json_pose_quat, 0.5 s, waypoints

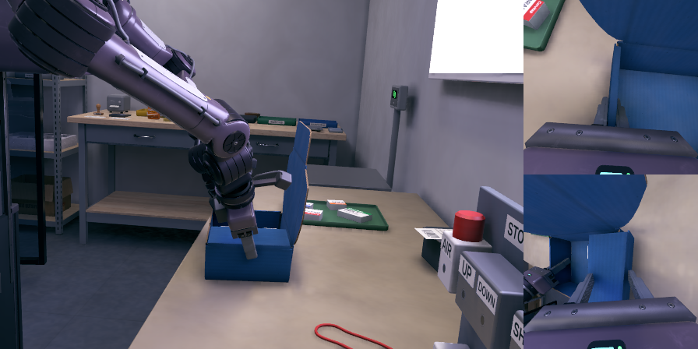R 463 -112 86, 21 53 -82, 15 -85 -51, 62. L 464 129 23, 51 1 -86, 2 -100 0, 9. Base. Camera 440 -1073 408, 4 98 -20, 100 -3 6
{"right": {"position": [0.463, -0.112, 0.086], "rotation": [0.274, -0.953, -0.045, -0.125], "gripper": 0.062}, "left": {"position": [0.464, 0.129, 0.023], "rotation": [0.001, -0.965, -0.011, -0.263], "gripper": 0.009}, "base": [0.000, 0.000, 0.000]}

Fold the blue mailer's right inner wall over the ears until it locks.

{"right": {"position": [0.466, -0.106, 0.059], "rotation": [0.175, -0.964, -0.045, -0.193], "gripper": 0.042}, "left": {"position": [0.465, 0.131, 0.011], "rotation": [0.003, -0.961, -0.016, -0.276], "gripper": 0.000}}
